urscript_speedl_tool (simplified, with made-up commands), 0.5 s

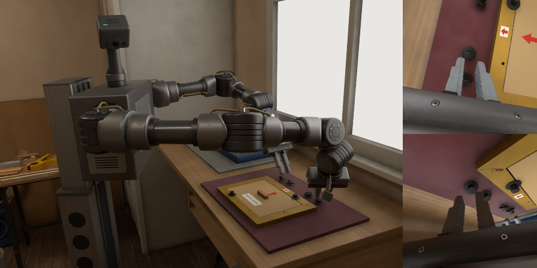R 359 492 940, 8 83 56, -99 0 13, 18. L 290 494 1142, 21 83 -52, -92 0 -38, 18. Base. Camera 556, -2 28 96, 100 5 0

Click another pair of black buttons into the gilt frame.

right: speedl(in_tool([0.002, 0.004, 0.057, 0.08, 0.00, 0.12]), a=5)
right: rq_move(213)
left: speedl(in_tool([0.004, -0.005, 0.058, -0.09, 0.00, 0.12]), a=5)
left: rq_move(213)
set_base([0.000, 0.000, 0.000])
